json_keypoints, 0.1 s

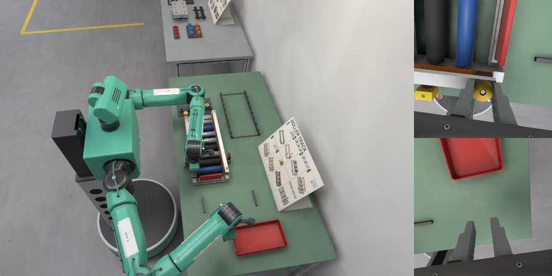R 489 -479 192, 0 0 -100, -2 -100 0, 22. L 410 -107 106, 0 0 -100, -8 -100 0, 25. Base. Camera 312 -827 1350, 13 59 -80, 98 -18 3
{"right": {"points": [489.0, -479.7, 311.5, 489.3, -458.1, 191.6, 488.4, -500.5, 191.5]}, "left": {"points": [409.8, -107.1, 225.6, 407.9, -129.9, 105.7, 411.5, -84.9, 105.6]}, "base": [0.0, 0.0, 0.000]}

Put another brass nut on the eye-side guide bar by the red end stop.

{"right": {"points": [489.1, -479.7, 311.5, 489.4, -458.1, 191.6, 488.5, -500.5, 191.5]}, "left": {"points": [409.9, -106.9, 224.9, 403.9, -115.4, 104.9, 415.2, -98.4, 104.9]}, "base": [0.0, -0.1, 0.000]}
